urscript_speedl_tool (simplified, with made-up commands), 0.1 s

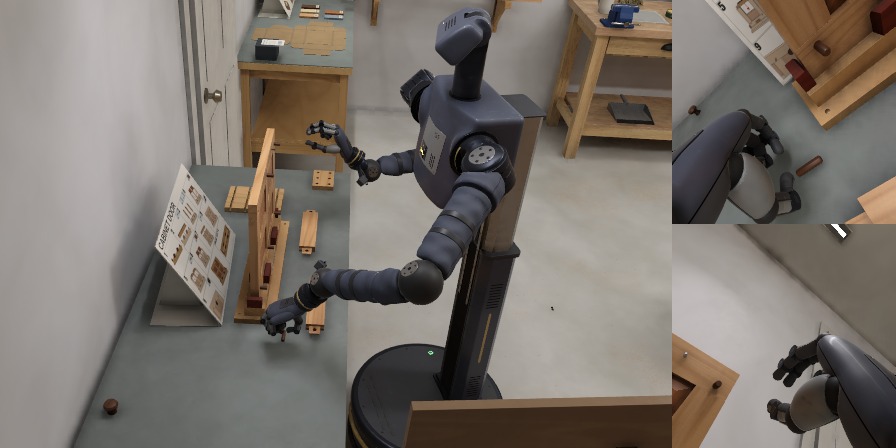R -33 940 1833, -100 -5 3, 5 -100 0, 22, tips 15 29 124, 24 65 125, 6 65 125, -10 40 66, -22 39 60. L -85 1236 1289, -2 100 -1, 100 2 -8, 13, tips 17 -28 107, 17 -67 108, 6 -44 74, -10 -40 66, -21 -39 59. Base. Camera 1268, 3 56 82, 100 -5 0

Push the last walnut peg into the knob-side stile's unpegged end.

right: speedl(in_tool([0.000, 0.000, 0.000, 0.00, 0.00, 0.00]), a=5)
right: rq_move(197)
right: set_thumb([0.000, 0.000, 0.000])
right: set_index([0.000, 0.000, 0.000])
right: set_middle([0.000, 0.000, 0.000])
right: set_ring([0.000, 0.000, 0.000])
right: set_little([0.000, 0.000, 0.000])
left: speedl(in_tool([0.007, 0.001, 0.007, 0.01, 0.05, -0.13]), a=5)
left: rq_move(220)
left: set_thumb([0.000, 0.000, 0.000])
left: set_index([0.000, 0.000, 0.000])
left: set_middle([0.000, 0.000, 0.000])
left: set_ring([0.000, 0.000, 0.000])
left: set_little([0.000, 0.000, 0.000])
set_base([0.000, 0.000, 0.00])
